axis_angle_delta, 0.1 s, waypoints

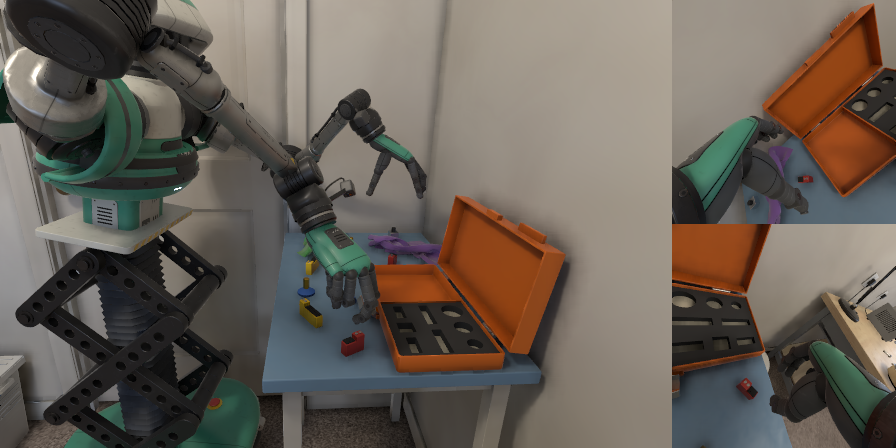R 498 -241 862, -1 -1 -100, 78 -63 0, 36, tips 15 22 124, 23 72 125, 6 73 125, -10 40 65, -21 39 59. L 589 97 977, 0 0 -100, -100 0 0, 96, tips 15 12 123, 21 -106 124, 4 -106 125, -13 -107 122, -28 -104 102. Base. Camera 509 -767 1175, -6 95 -31, 100 8 3

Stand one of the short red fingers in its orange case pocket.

right position: 0.3 1.2 -0.3; rotation: 0.00 -0.03 -1.00 4.2; gripper: 3.8; thumb: 0.0 -0.2 0.0; index: 0.0 0.1 0.0; middle: 0.0 0.1 0.0; ring: 0.0 0.0 0.1; little: 0.1 0.0 0.1
left position: -0.1 0.0 0.0
base: 0.0 0.0 0.0
